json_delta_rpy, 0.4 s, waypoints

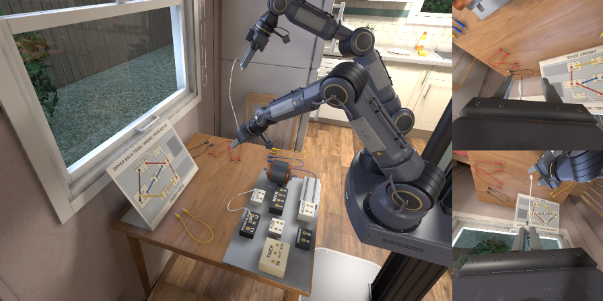R 637 -70 561, 42 16 -89, -36 93 0, 10. L 625 -23 243, 51 -30 -80, 51 86 0, 60. Base. Camera 363 881 837, 28 -78 -56, -94 -35 2

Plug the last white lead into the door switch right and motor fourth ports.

{"right": {"position": {"x": 0.1, "y": 0.1, "z": -0.1}, "rotation": {"roll": 0.0, "pitch": -0.1, "yaw": 0.0}, "grip": 0.00}, "left": {"position": {"x": -0.2, "y": 0.5, "z": 0.0}, "rotation": {"roll": 0.0, "pitch": -0.2, "yaw": -0.1}}, "base": {"forward": -0.1, "left": 0.1, "turn_left": 0.0}}
